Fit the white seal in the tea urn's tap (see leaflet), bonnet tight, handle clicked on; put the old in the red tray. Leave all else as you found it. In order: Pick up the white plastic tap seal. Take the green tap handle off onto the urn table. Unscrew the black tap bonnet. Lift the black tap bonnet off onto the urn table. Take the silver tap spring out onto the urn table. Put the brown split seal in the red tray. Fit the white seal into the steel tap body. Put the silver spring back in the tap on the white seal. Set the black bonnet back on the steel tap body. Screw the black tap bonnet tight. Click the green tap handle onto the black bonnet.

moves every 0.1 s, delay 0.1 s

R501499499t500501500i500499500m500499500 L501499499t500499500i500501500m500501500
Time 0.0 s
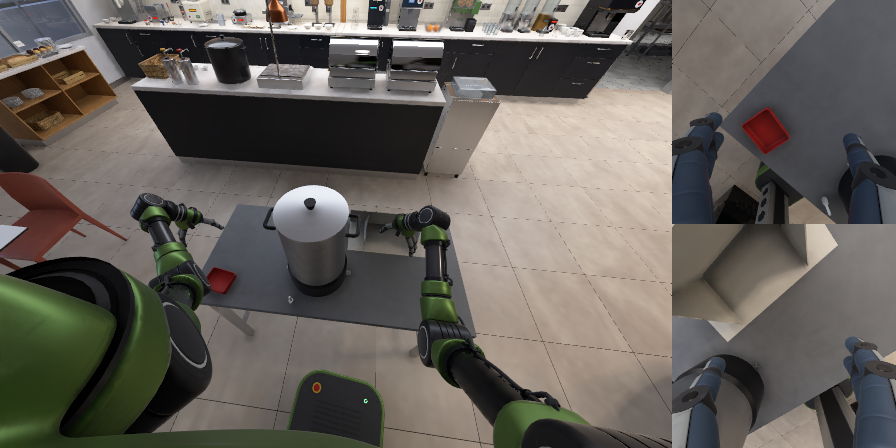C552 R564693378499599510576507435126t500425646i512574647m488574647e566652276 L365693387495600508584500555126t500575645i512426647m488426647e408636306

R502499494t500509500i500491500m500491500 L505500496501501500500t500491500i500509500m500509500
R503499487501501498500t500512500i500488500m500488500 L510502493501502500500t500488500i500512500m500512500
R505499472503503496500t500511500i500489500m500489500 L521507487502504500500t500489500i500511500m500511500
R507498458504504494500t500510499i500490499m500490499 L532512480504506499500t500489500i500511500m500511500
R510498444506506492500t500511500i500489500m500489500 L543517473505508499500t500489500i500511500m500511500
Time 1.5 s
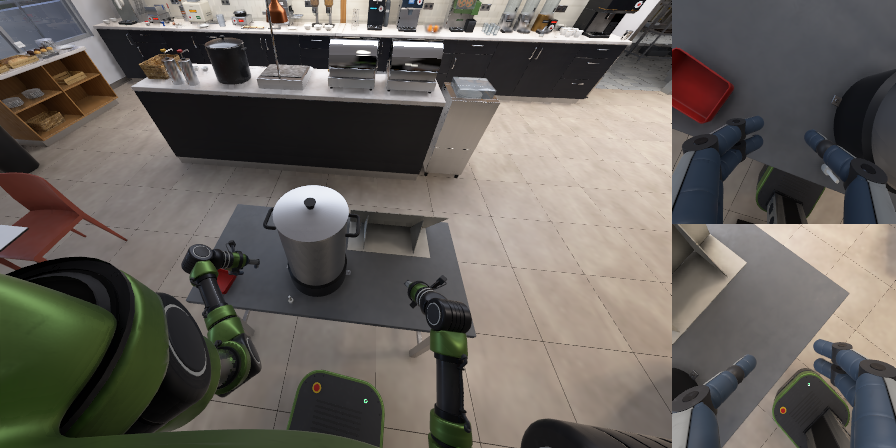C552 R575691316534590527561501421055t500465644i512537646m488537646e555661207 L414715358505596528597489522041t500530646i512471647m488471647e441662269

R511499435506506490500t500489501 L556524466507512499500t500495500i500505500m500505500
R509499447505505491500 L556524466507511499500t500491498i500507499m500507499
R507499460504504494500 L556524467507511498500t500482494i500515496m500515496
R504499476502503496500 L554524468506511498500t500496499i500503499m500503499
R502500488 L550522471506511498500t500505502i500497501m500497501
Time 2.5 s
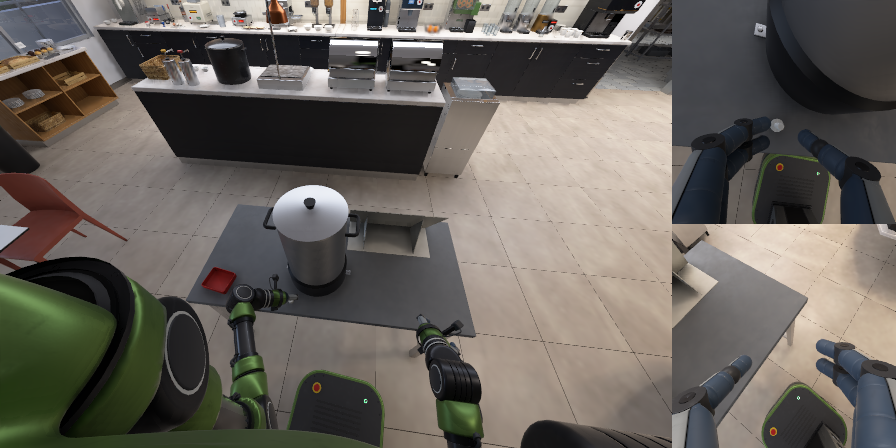C552 R580690291548582531553500415070t500456645i512543647m488543647e551644174 L453731336517590539598485492029t500524645i512477647m488477647e458662239

hold
L500501500i500501500m500501500
L500505501t500496500i500505500m500505500
L500510503
L500517504t500496500
L500522504t500495499i500504499m500504499
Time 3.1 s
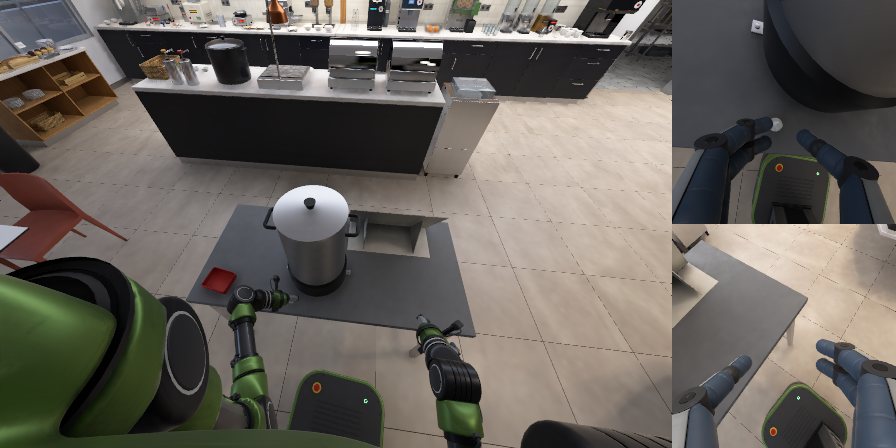C552 R580690291548582530553500415070t500456645i512543647m488543647e552644174 L453733336518590539598484492024t500521645i512480647m488480647e458662239

L501521502t500499500i500501500m500501500
L500516501
L500508500i500499500m500499500
hold
hold
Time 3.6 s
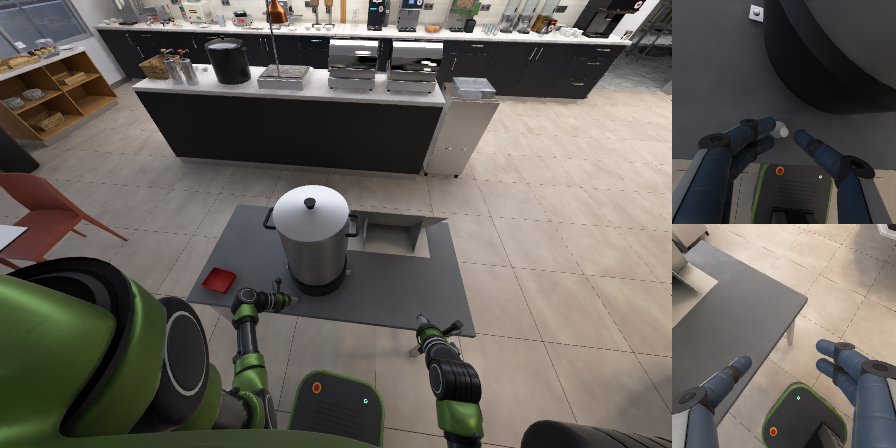C552 R580690291548582530553500415070t500456645i512543647m488543647e552644174 L453741337518590539598484492019t500519645i512483647m488483647e456663242

hold
Lt500496500i500505500m500505500
hold
hold
Lt500496500i500505500m500505500
Lt500496500i500505500m500505500
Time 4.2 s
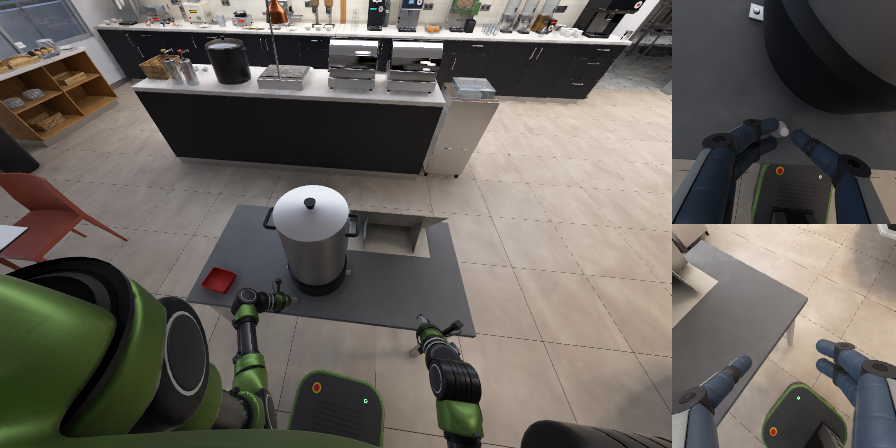C552 R580690291548582530553500415070t500456645i512543647m488543647e552644174 L453741337518590539598484492012t500516645i512486646m488486646e456663242

Lt500496500i500505500m500505500
Lt500496500i500505500m500505500
Lt500501500i500501500m500505500
Lt500499500i500502499m500501500
Lt500496498i500504498m500502499
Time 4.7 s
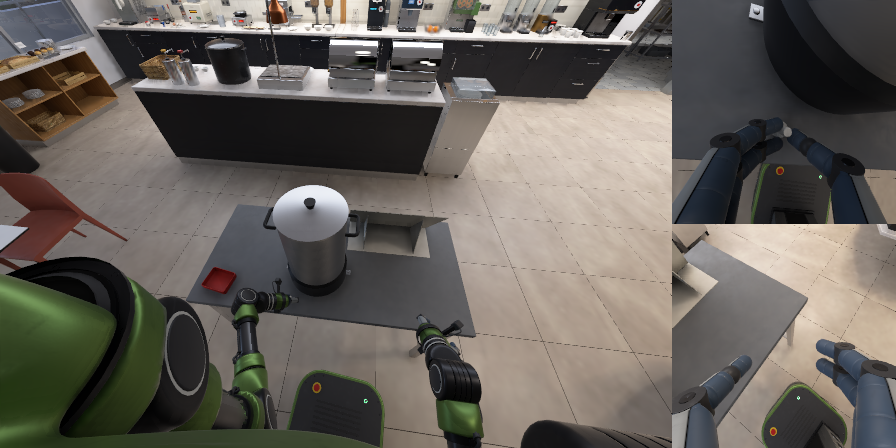C552 R580690291548582530553500415070t500456645i512543647m488543647e552644174 L453741337518590539598484492003t500512645i512490647m488493647e456663242

Lt500493497i500505497m500502498
Li500505498
L500498500i500506498m500502499
L500496500t500496499i500507498
L499490499500499500500
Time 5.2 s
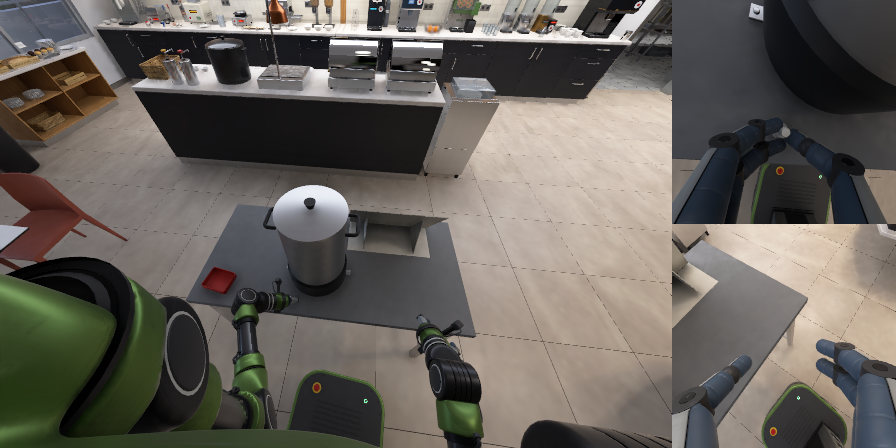C552 R580690291548582530553500415070t500456645i512543647m488543647e552644174 L453741337518590539598484492000t500510644i512490647m488496645e456663242

L497482499i500508497
L492472498500497500500
L487461498500494500500
L481452497500491500500
L476445497500489500500
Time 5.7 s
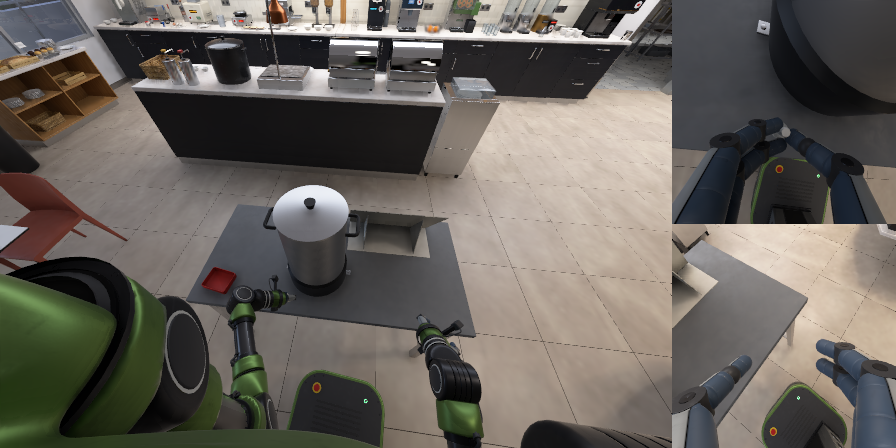C552 R580690291548582530553500415070t500456645i512543647m488543647e552644174 L451732337517590540599484495000t500510645i512490647m488496645e458662239

L472441497500488500500
L471440496500487500500
L471440496500487500500
L471440496500487500500
L472442496500488500500
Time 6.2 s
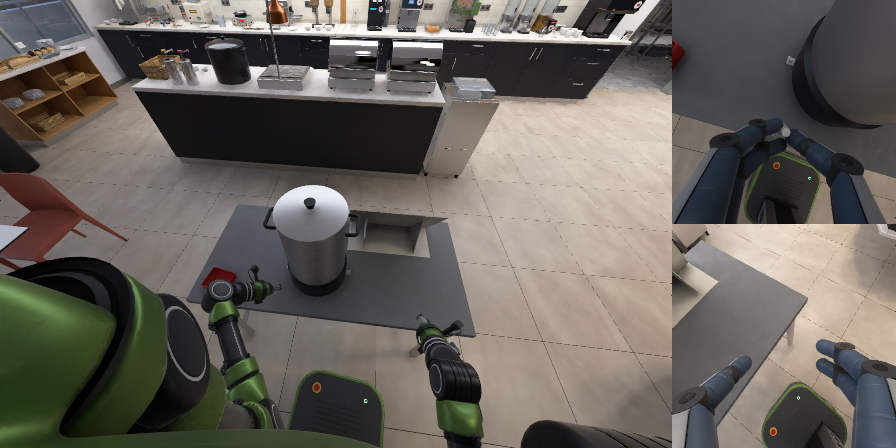C552 R580690291548582530553500415070t500456645i512543647m488543647e552644174 L440707336509590542598484512000t500510645i512490647m488496645e463661237

L474445497500489500500
L478454497500490500500
L484466498500493500500
L490479499500495500500
hold
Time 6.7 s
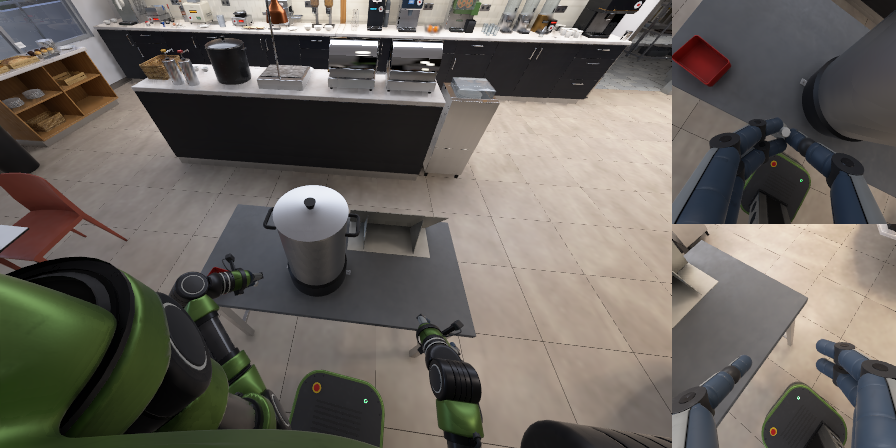C552 R580690291548582530553500415070t500456645i512543647m488543647e552644174 L429686334503590543595484527000t500510645i512490647m488496645e463662241

L498496500
hold
hold
B500501499
B498504498
B496508496
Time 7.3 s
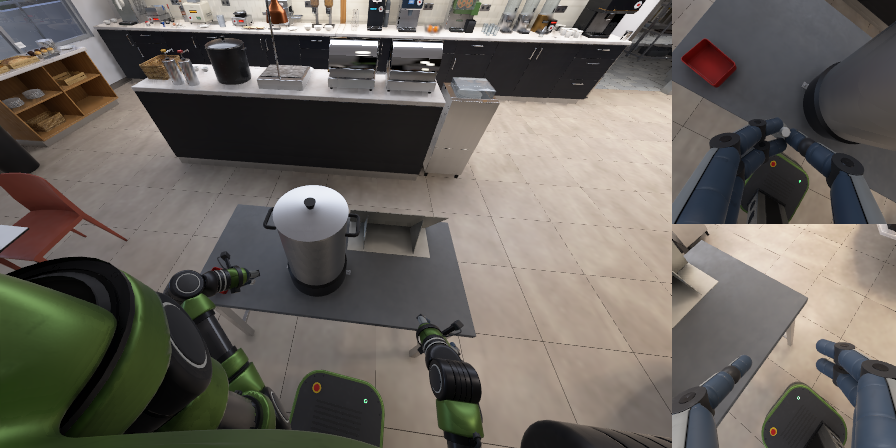C552 R580690291548582530553500415070t500456645i512543647m488543647e551644174 L428683334502590543594484530000t500510645i512490647m488496645e462662242

B495513494
B493517491
B491522489
B490526486
B488530484
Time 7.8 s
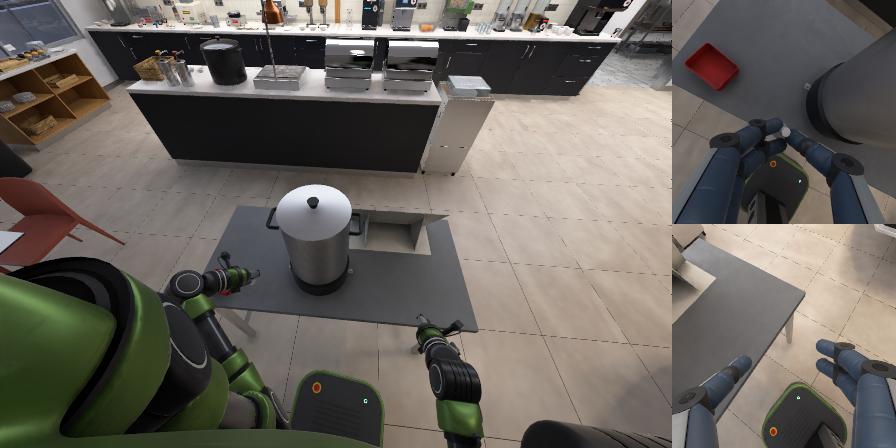C552 R579690291548582530553500415070t500456645i512543647m488543647e551644174 L428683334502590543594484530000t500510645i512490647m488496645e462662242

B486534482
B485538481
B484541478
B483545476
B481549475
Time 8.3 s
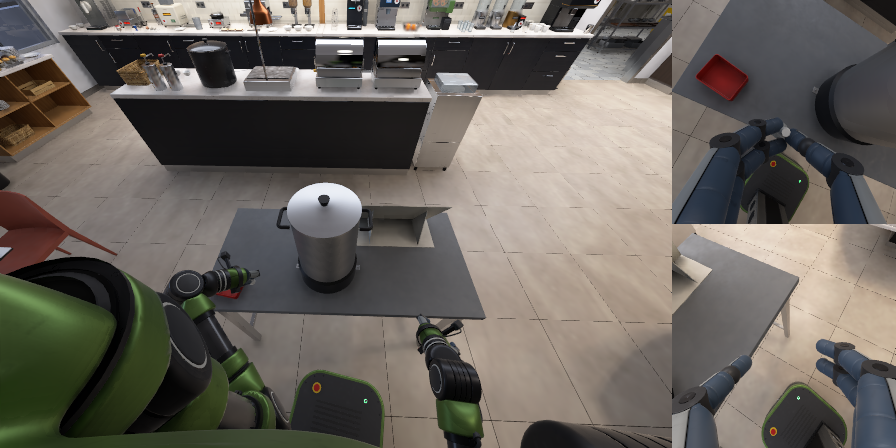C552 R579690291548582531553500415070t500456645i512543647m488543647e551644174 L428683334502590543594484530000t500510645i512490647m488496645e462662242

B480552473
Lt500497499i500509496 B479554471
B478557470
B477560469
B476563468
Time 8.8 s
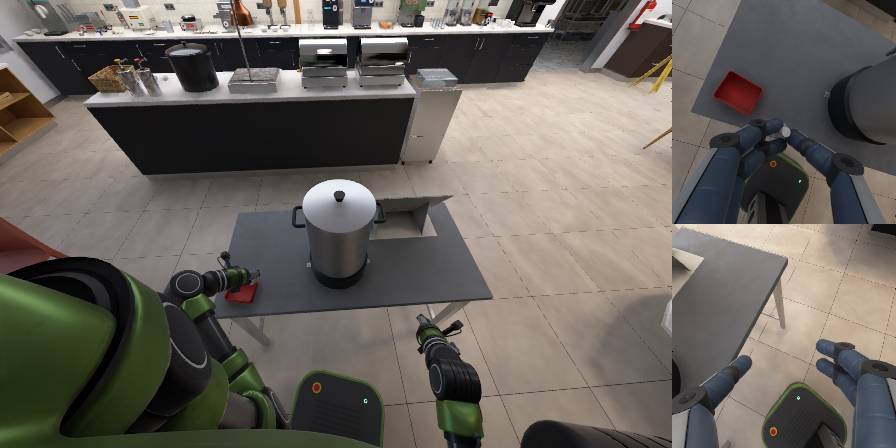C552 R580690291548582531553500415070t500456645i512543647m488543647e551644174 L428683334502590543594484530000t500510645i512491647m488496645e462662242

B475565466
B474567465
B474568465
B474569464
B474570463
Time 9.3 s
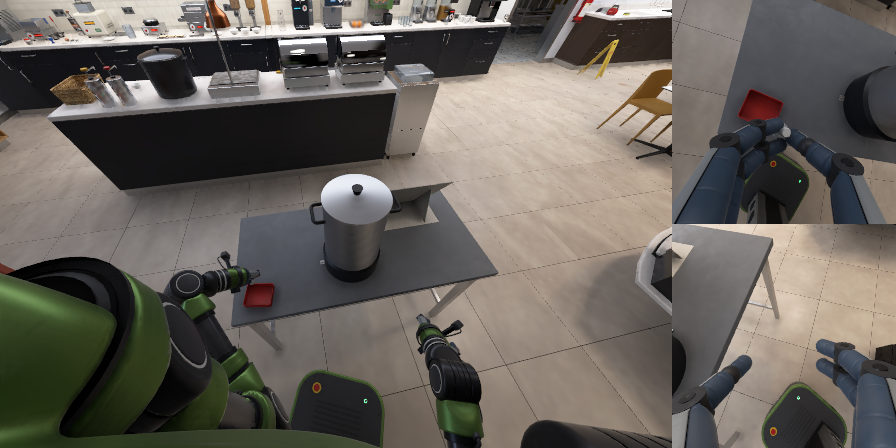C552 R580690292548582531553500415070t500456645i512543647m488543647e551644174 L428683335502590543594484530000t500510645i512491647m488496645e462662242

B473572463
B473572463
L499500500 B473572463
B473572463
B473572463
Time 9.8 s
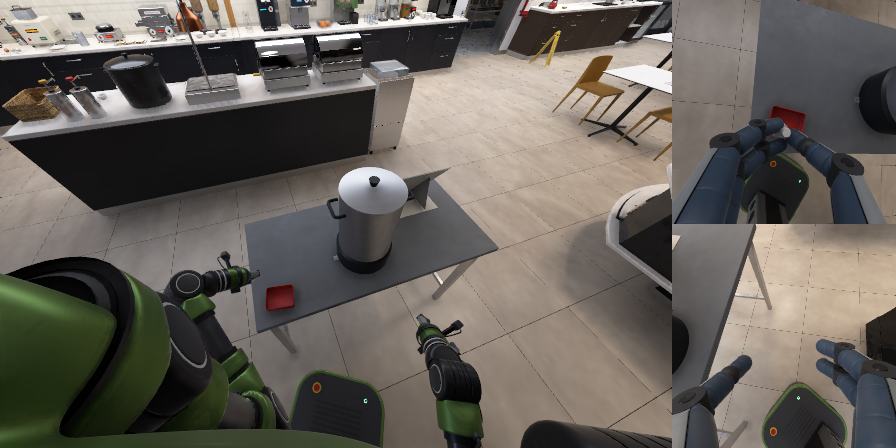C552 R580690292548582531553500415070t500456645i512543647m488543647e552644174 L428683335502590543594484530000t500510645i512491647m488496645e462662242

B473571463
B474570463
B474568464
B475567465
B475565466
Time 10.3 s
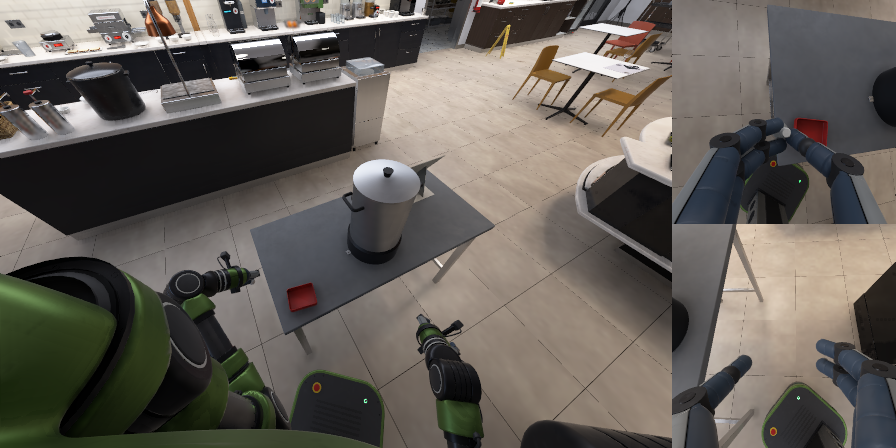C552 R580690292548582531553500415070t500456645i512543647m488543647e552644174 L428683335502590543594484530000t500510645i512491647m488496645e463662242

B476563467
B476561468
B478559470
B479556471
B480553472
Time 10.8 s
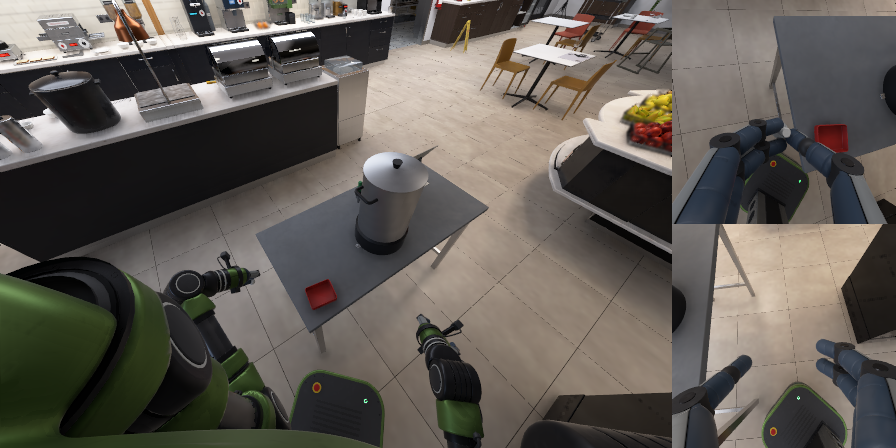C552 R580690292548582531553500415070t500456645i512543647m488543647e552644174 L428683335502590543594484530000t500510645i512491647m488496645e463662242

B480550474
B482546476
B483542478
B484539479
B486536481
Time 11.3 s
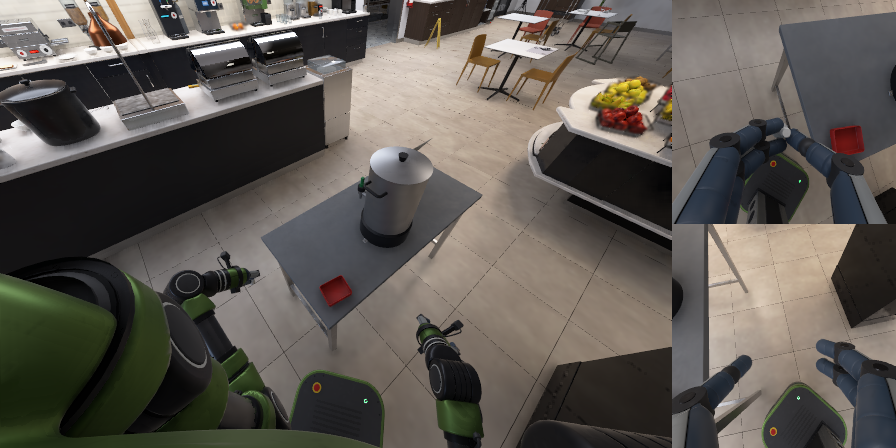C552 R580690292549582531553500415070t500456645i512543647m488543647e552644174 L428683335502590543594484530000t500510645i512491647m488496645e463662242

B488532484
B489527486
B491522488
B493518490
B494514493
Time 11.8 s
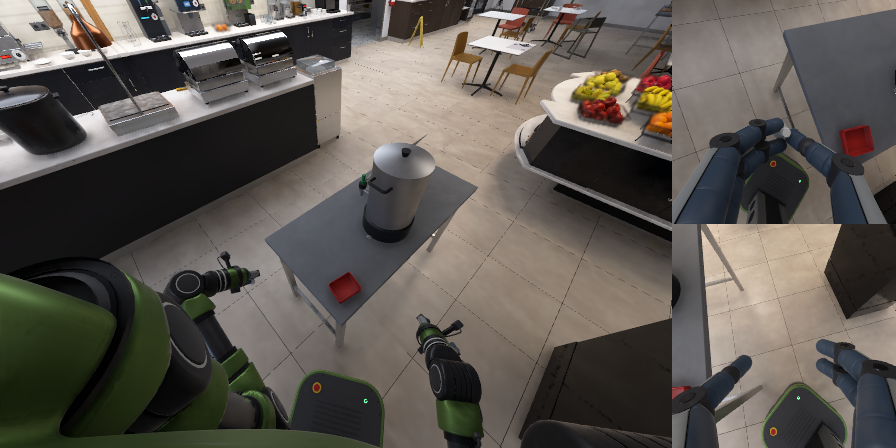C552 R580690291549582530553500415070t500456645i512543647m488543647e553644174 L428683334502590543594483530000t500510645i512491647m488496645e463662242

B495510495
B498506497
hold
B500503499
B501506497
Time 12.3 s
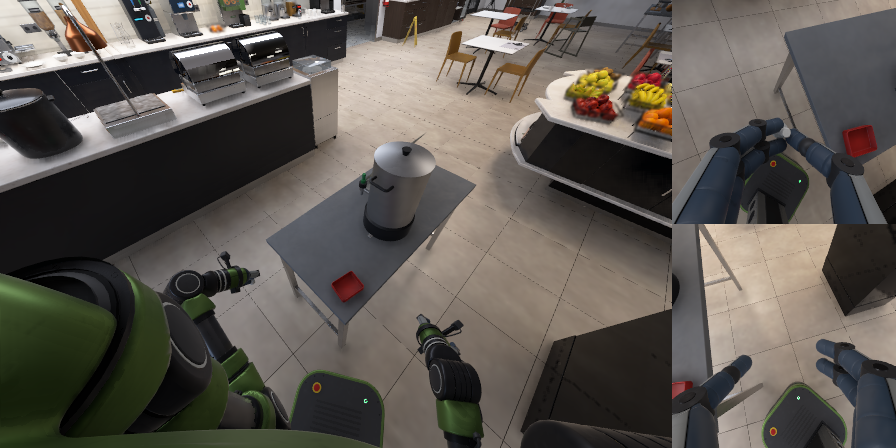C552 R580690292549582531553500415070t500456645i512543647m488543647e552644174 L428683335502590543594484530000t500510645i512491647m488496645e463662242

B502511495
B503515493
B503519492
B503522490
B504526488
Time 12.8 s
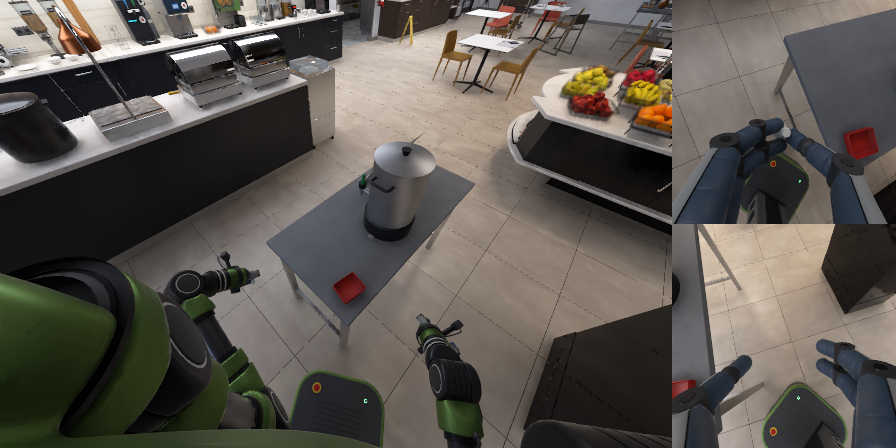C552 R579690292548582531553500415070t500456645i512543647m488543647e551644174 L428683334502590543594484530000t500510645i512491647m488496645e462662242

B505529486
B506533485
B506536484
B507540482
B507543480
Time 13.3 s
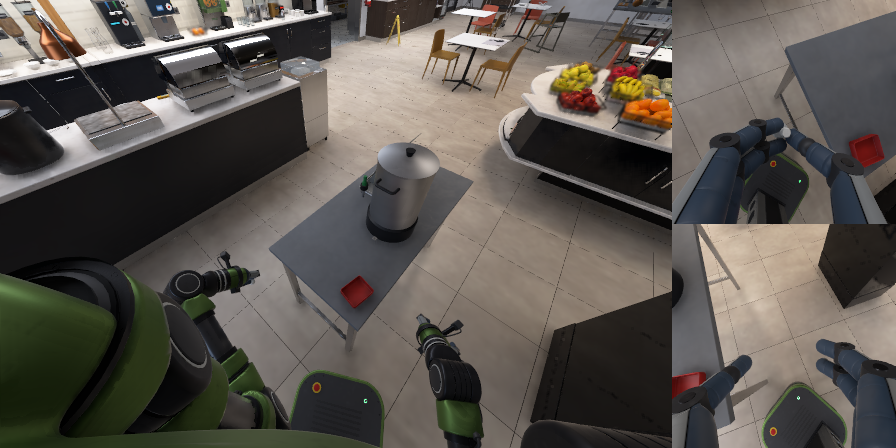C552 R579690292548582531553500415070t500456645i512543647m488543647e551644174 L427683334502590543594484530000t500510645i512491647m488496645e462662242

B508546479
B508549478
B509552477
B509554475
B510556474
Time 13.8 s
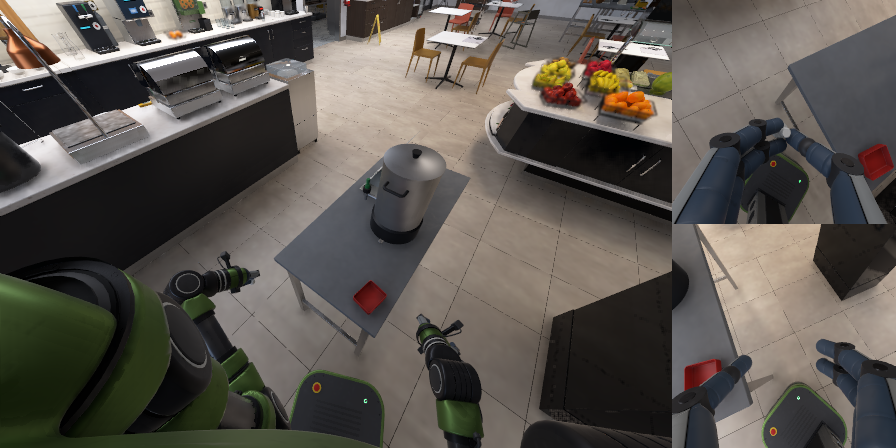C552 R580690292548582531553500415070t500456645i512543647m488543647e551644174 L428683335502590543594484530000t500510645i512491647m488496645e462662242

B511559473
B511562472
B511564471
B512565470
B513567469
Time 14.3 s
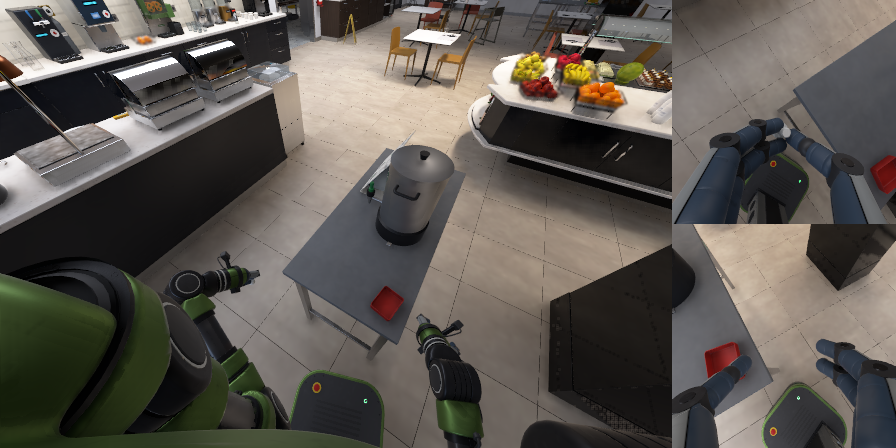C552 R580690291548582531553500415070t500456645i512543647m488543647e551644174 L428683334502590543594484530000t500510645i512491647m488496645e462662242

B513568469
B513570468
B513571468
B513572467
B513572467
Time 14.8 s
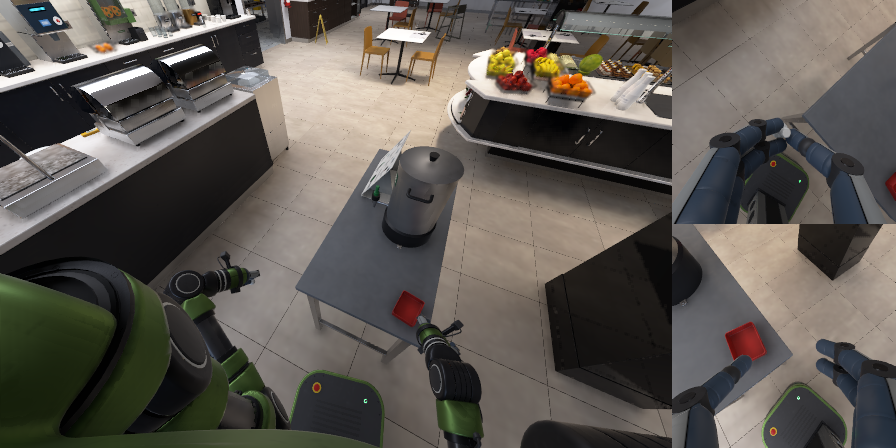C552 R580690292548582531553500415070t500456645i512543647m488543647e551644174 L428683334502590543594484530000t500510645i512491647m488496645e462662242

B513573467
B513573467
B514573466
B514573466
B514573467
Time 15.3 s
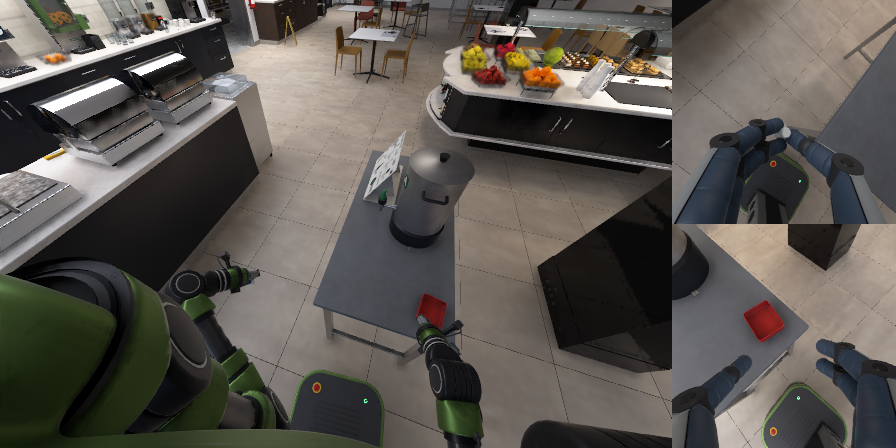C552 R580690292548582531553500415070t500456645i512543647m488543647e552644174 L428683335502590543594484530000t500510645i512491647m488496645e463662242

B513572467
B513571467
B513570468
B513570469
B512568469
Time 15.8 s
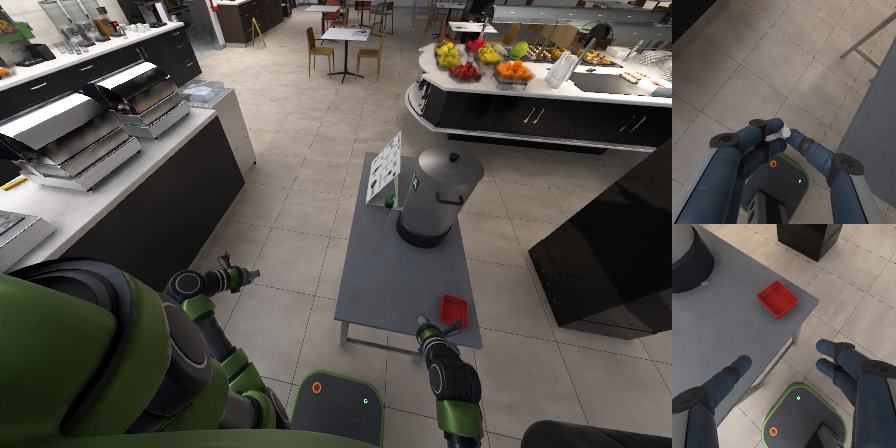C552 R580690292548582531553500415070t500456645i512543647m488543647e552644174 L428683334502590543594484530000t500510645i512491647m488496645e463662242

B512567469
B512565470
B512563471
B511561472
B510559473
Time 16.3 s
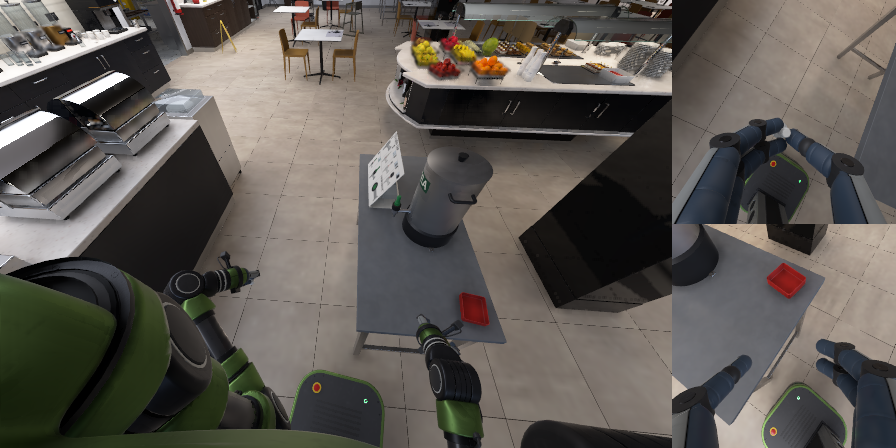C552 R580690291548582531553500415070t500456645i512543647m488543647e552644174 L428683334502590543594484530000t500510645i512491647m488496645e463662242

B510556474
B510554476
B509551477
B508548478
B508545479
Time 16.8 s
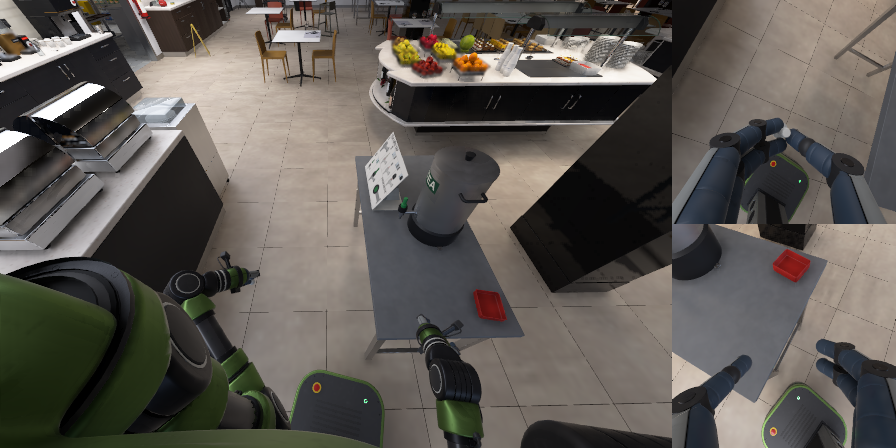C552 R580690291548582530553500415070t500456645i512543647m488543647e552644174 L428683334502590543594484530000t500510645i512491647m488496645e463662242

B507543481
B506540482
B506536483
B506532485
B505529487
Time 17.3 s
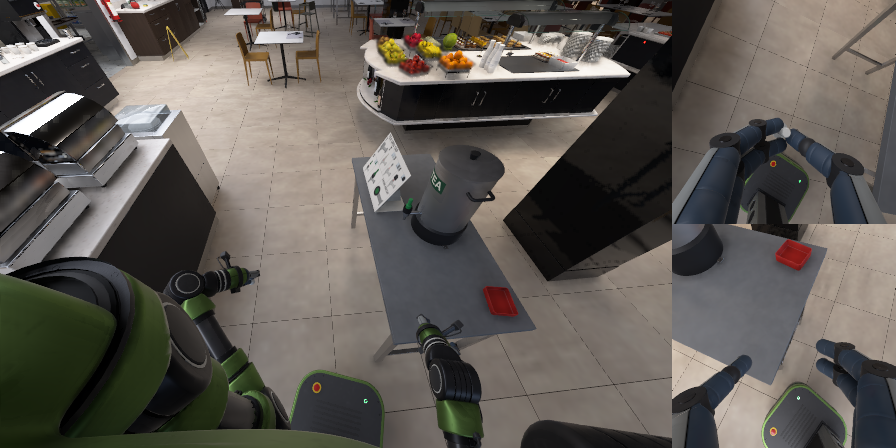C552 R580690291548582530553500415070t500456645i512543647m488543647e552644174 L428683334502590543594484530000t500510645i512491647m488496645e463662242

B504525489
B503521490
B503518492
B502514494
B502510496
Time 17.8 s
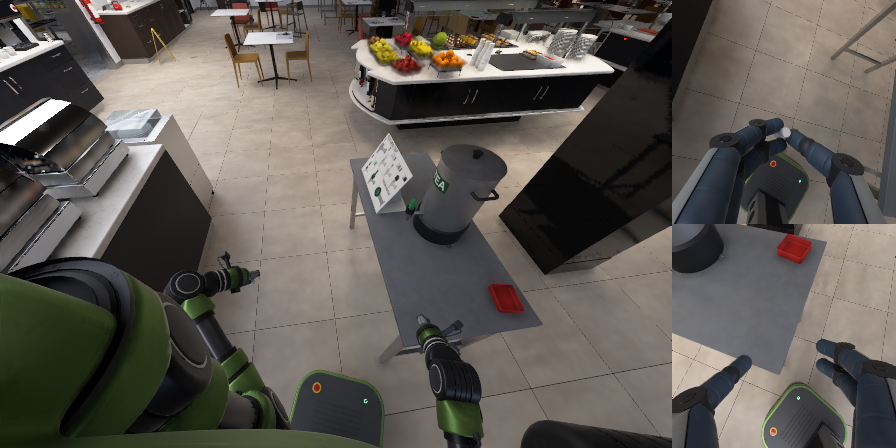C552 R580690291548582530553500415070t500456645i512543647m488543647e552644174 L428683334502590543594484530000t500510645i512491647m488496645e463662242

B501506497
hold
B502503497
B506506493
B511510488
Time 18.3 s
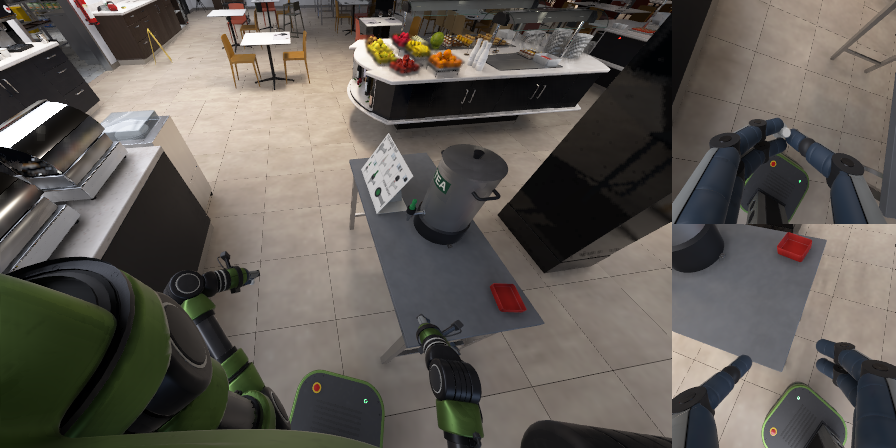C552 R580690291548582530553500415070t500456645i512543647m488543647e552644174 L428683334502590543594484530000t500510645i512491647m488496645e462662242

B516514484
B521518480
B526522475
B530525470
B534528466
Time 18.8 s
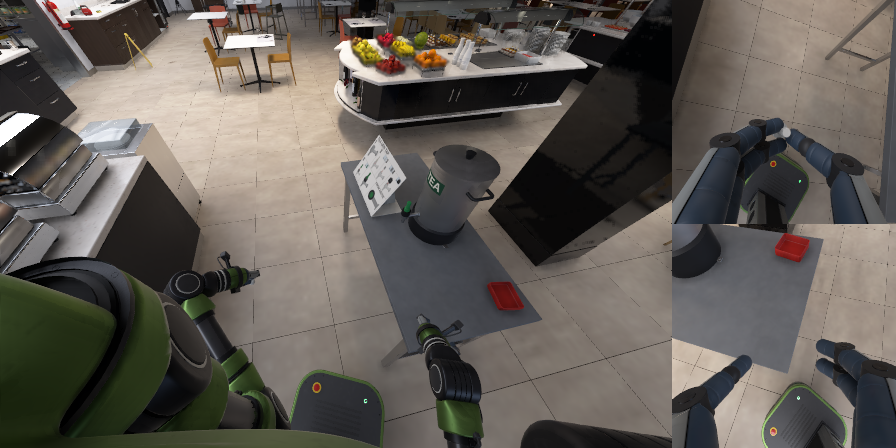C552 R580690292548582531553500415070t500456645i512543647m488543647e552644175 L428683335502590544594484530000t500510645i512491647m488496645e462662242

B537531462
B541535459
B544537456
B548539453
B551541450
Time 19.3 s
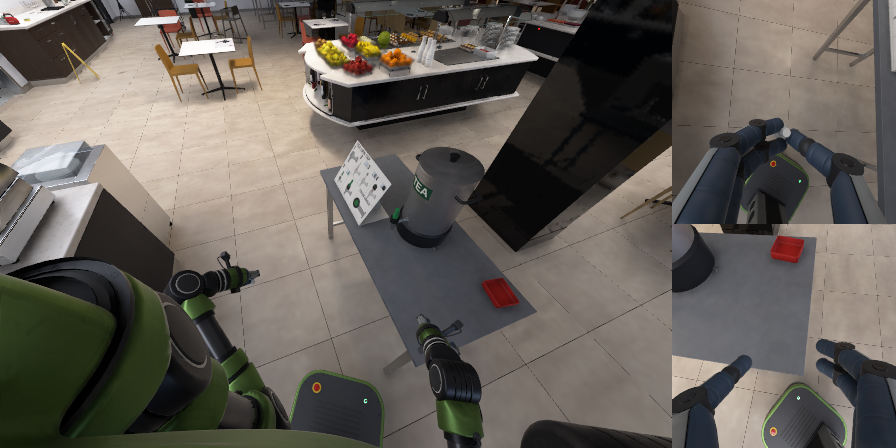C552 R580690292548582531553500415070t500456645i512543647m488543647e551644175 L428683335502590544594484530000t500510645i512491647m488496645e462662243

B553544447
B554545446
B556546444
B558546443
B558547443
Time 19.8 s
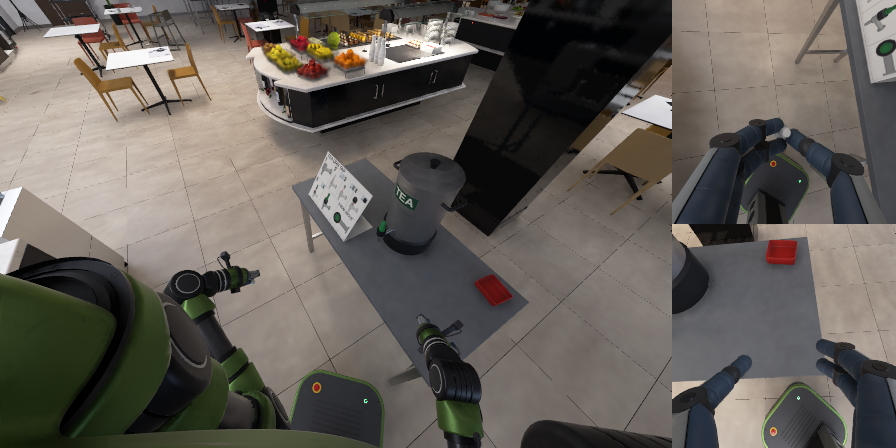C552 R580690292548582531553500415070t500456645i512543647m488543647e552644174 L428683335502590543594484530000t500510645i512491647m488496645e463662242

B558547443
B558547442
B558547443
B557546444
B555545445
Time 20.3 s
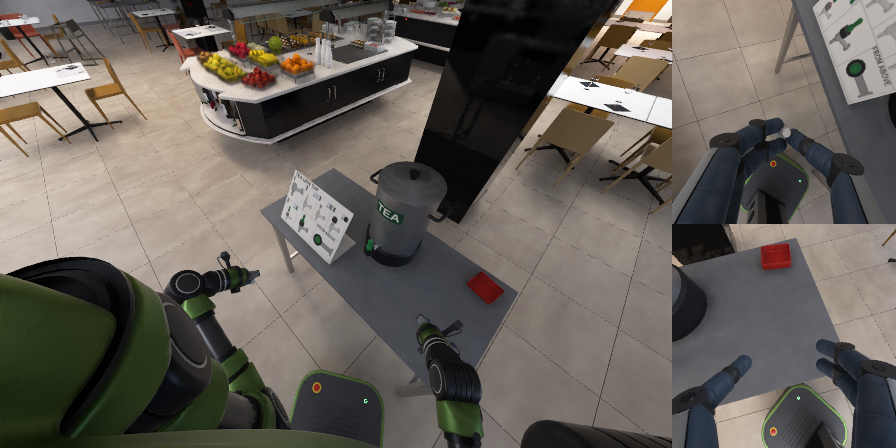C552 R580690291548582531553500415070t500456645i512543647m488543647e552644174 L428683334502590543594484530000t500510645i512491647m488496645e463662242

B553544447
B551542450
B549540452
B545537454
B542535458
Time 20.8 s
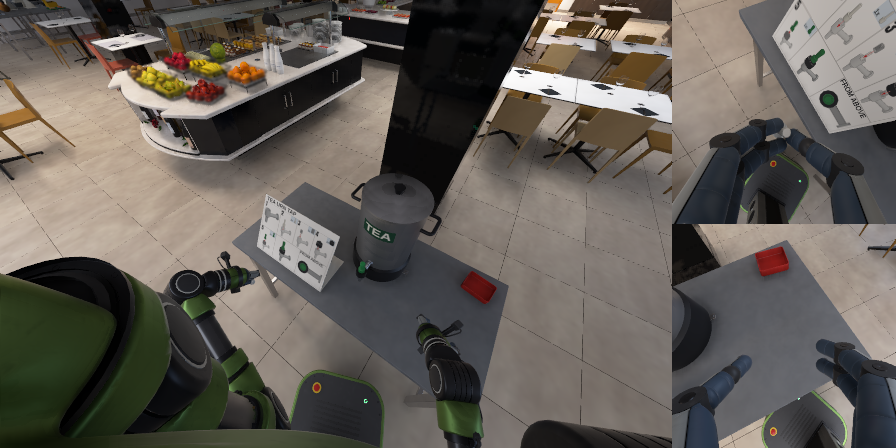C552 R580690291548582530553500415070t500456645i512543647m488543647e552644174 L428683334502590543594484530000t500510645i512491647m488496645e463662241

B538532462
B535529465
B531526469
B526523473
B521519478
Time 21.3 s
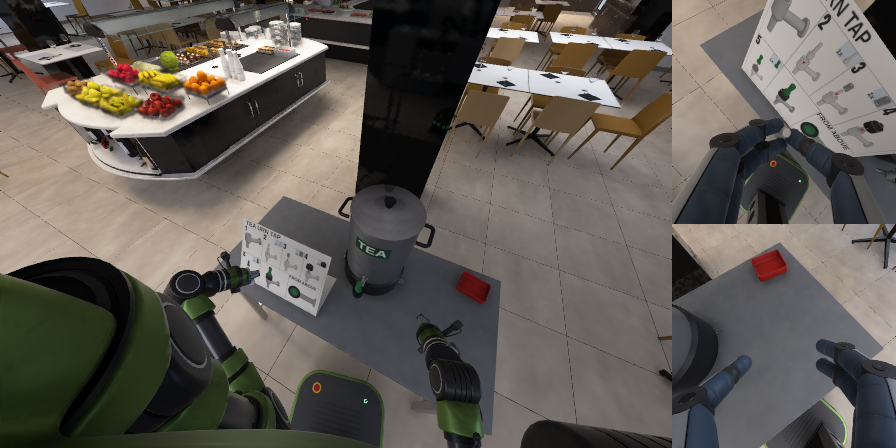C552 R580690291548582530553500415070t500456645i512543647m488543647e552644173 L428683334502590543594484530000t500510645i512491647m488496645e463662241

B517515483
B513511487
B508507492
hold
hold
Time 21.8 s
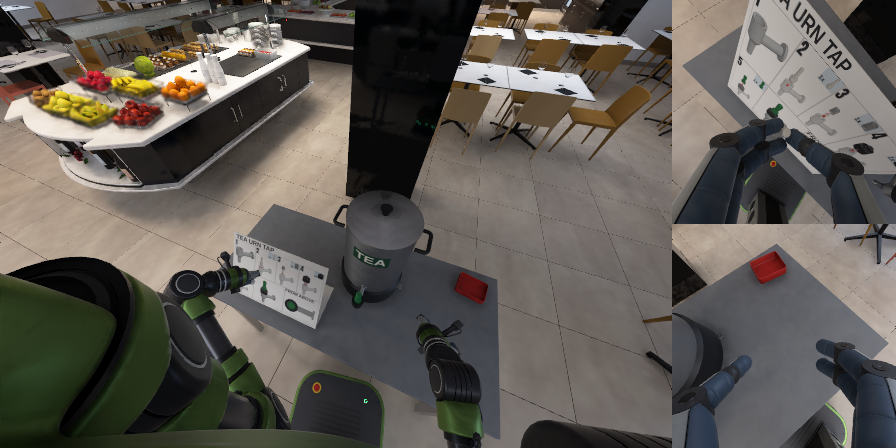C552 R580690291548582530553500415070t500456645i512543647m488543647e552644173 L428683334502590543594484530000t500510645i512491647m488496645e463662241

hold
R494498502500497500500t500509500i500492500m500492500
R485496508499493499500t500512500i500488500m500488500
R470493516498486499500t500512500i500488500m500488500
R458491523497480499500t500501500i500499500m500499500
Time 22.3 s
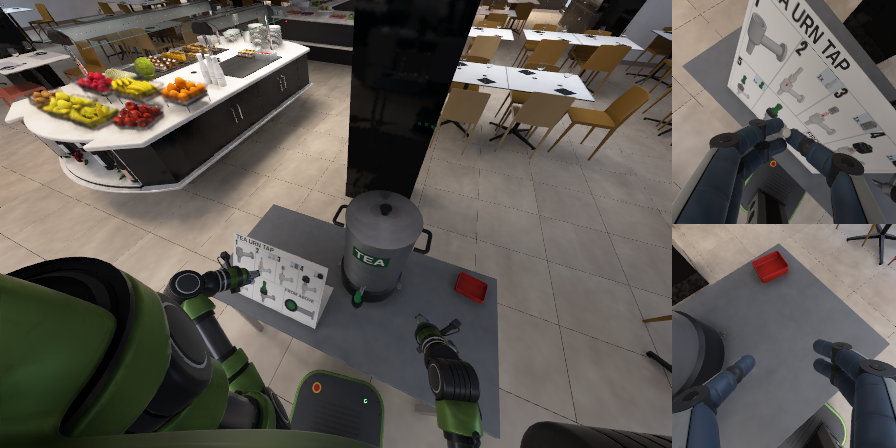C552 R578690293548582532556500417058t500462645i512537647m488537647e554645175 L428683335502590544594484530000t500510645i512491647m488496645e462662242

R448489528498475500500t500505499i500496499m500496499
R443489530498472502500t500503500i500496500m500496500
R440491531498470503500i500497500m500497500
R439494532498470504500t500507499i500494499m500494499
R438497533498470504500t500501500i500499500m500499500
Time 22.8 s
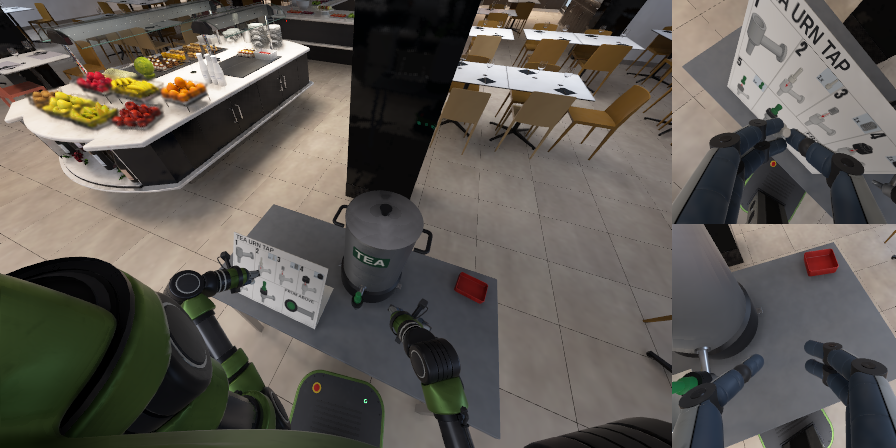C552 R557686304534583543581497441043t500470645i512530646m488530646e567652185 L428683334502590543594484530000t500510645i512491647m488496645e462662242

R438500534497470503500t500506499i500495499m500495499
R441503533497470503500t500499501i500501501m500501501
R446504530498472502500i500500501m500500501
R457504523498477502500
R469503517499484502500
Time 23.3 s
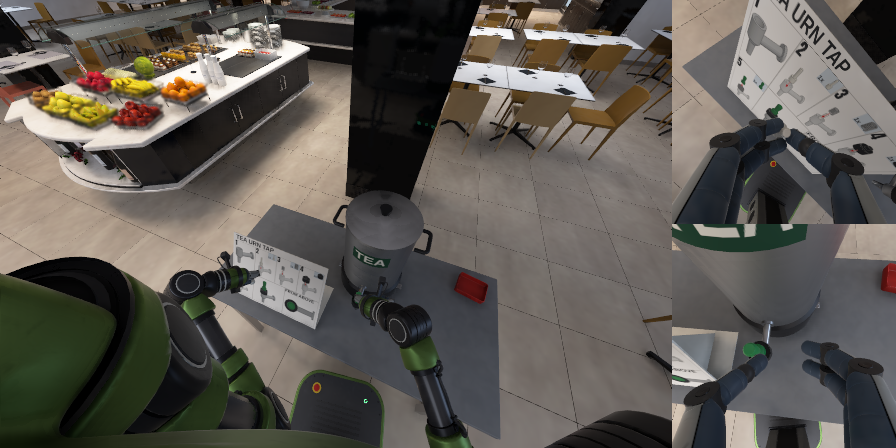C552 R531686318511586550598499480038t500473645i512528647m488528647e566660207 L428683334502590543594484530000t500510645i512491647m488496645e462662241

R483501509499491502500t500499500
R492500503
hold
R500500499500499500500
hold
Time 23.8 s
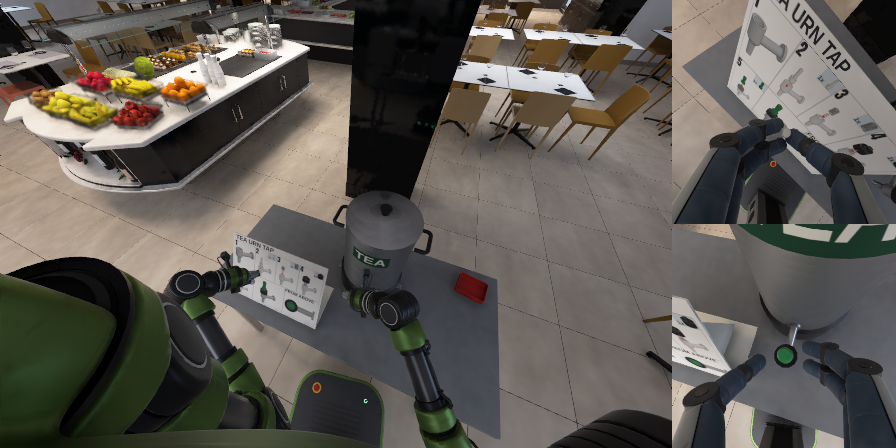C552 R522687322502587550600500495039t500471646i512528647m488528647e564662215 L428683334502590543594484530000t500510645i512491647m488496645e462662241

hold
hold
R500504500t500501500i500499500m500499500
R499509501t500505499i500496499m500496499
R499516502t500504500i500496500m500496500
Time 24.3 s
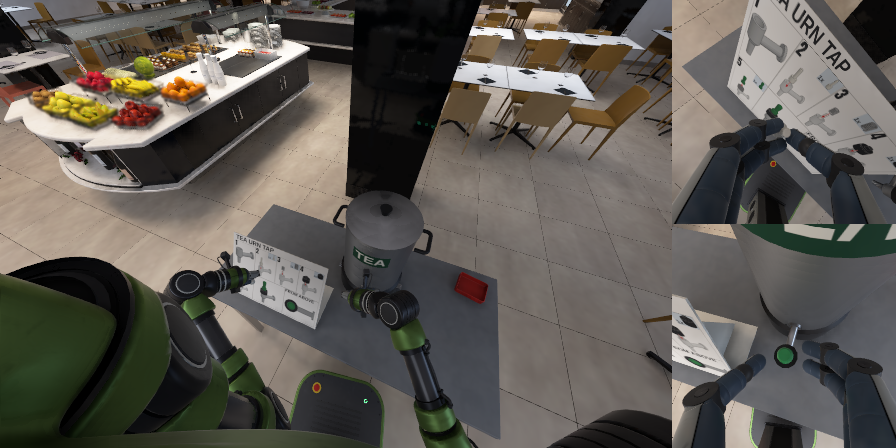C552 R522688323502587550600500496039t500472646i512527647m488527647e564662215 L428683334502590543594484530000t500510645i512491647m488496645e462662241

R498521503t500503499i500497499m500497499
R499525502t500507498i500494499m500494499
R499524501t500502500i500498500m500498500
R500519500t500506499i500496499m500496499
R500513499t500500501i500499500m500499500
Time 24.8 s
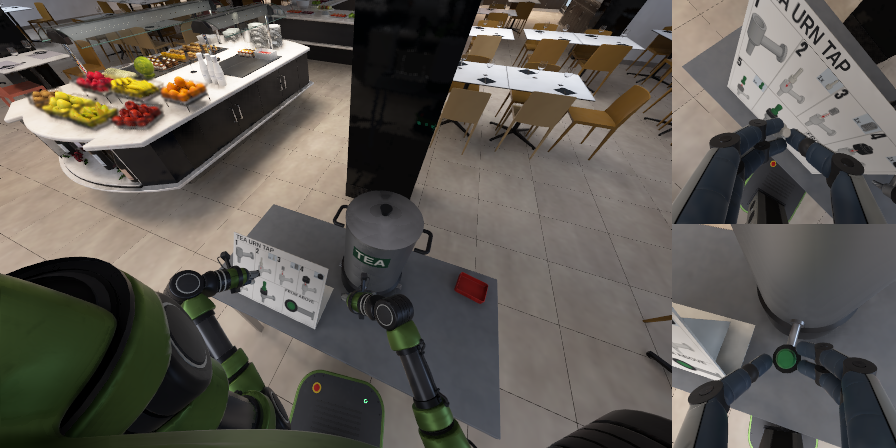C552 R522697324502587550600500495026t500478644i512522646m488522646e564662214 L428683334502590543594484530000t500510645i512491647m488496645e462662241

Rt500498501i500501501m500501501
Ri500502501m500502501
hold
hold
Rt500505500i500495500m500495500
Rt500505500
